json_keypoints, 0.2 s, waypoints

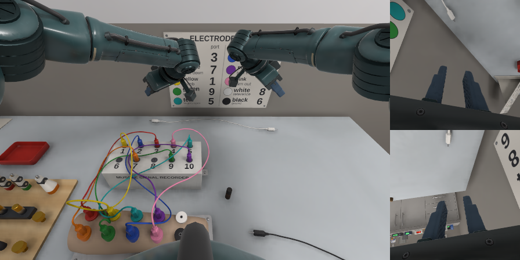R 632 -271 194, 12 -71 -69, 98 18 -1, 28. L 633 139 193, 47 56 -68, -75 66 2, 28. Base. Head 0 42. Camera 113 0 483, 74 0 -67, 0 -100 0
{"right": {"points": [616.8, -185.8, 276.6, 608.3, -275.6, 194.0, 655.1, -267.1, 193.6]}, "left": {"points": [575.8, 72.6, 274.5, 614.7, 155.1, 193.1, 650.4, 123.7, 192.1]}, "base": [0.0, 0.0, 0.000], "head": [0.001, 0.734]}

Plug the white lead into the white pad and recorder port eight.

{"right": {"points": [616.8, -185.8, 268.6, 608.3, -275.6, 186.0, 655.1, -267.1, 185.6]}, "left": {"points": [575.8, 72.8, 274.5, 614.7, 155.3, 193.0, 650.4, 123.9, 192.1]}, "base": [-0.1, 0.0, 0.000]}
